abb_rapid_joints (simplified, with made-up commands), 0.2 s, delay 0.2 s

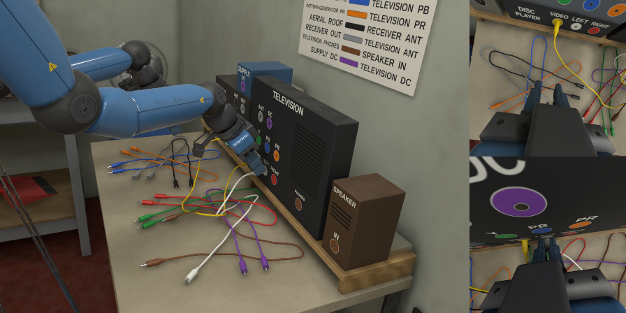R joints -29 22 64 -20 -55 36, 628 22 882, 58 1 -81, 2 -100 0, 11. L joints 11 -6 106 5 -76 -12, 488 277 904, 42 0 -91, -1 -100 0, 27. Torso joints 785. Base. Camera 235 -730 1308, 36 83 -43, 92 -38 5
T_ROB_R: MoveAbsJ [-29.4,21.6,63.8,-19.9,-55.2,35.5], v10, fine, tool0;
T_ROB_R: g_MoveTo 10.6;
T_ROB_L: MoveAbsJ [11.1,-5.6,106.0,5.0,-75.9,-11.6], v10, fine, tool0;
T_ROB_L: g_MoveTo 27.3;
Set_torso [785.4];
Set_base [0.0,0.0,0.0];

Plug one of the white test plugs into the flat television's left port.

T_ROB_R: MoveAbsJ [-29.2,22.1,62.5,-20.6,-53.6,36.0], v30, fine, tool0;
T_ROB_R: g_MoveTo 0.0;
T_ROB_L: MoveAbsJ [11.0,-5.3,105.6,4.9,-75.9,-11.5], v10, fine, tool0;
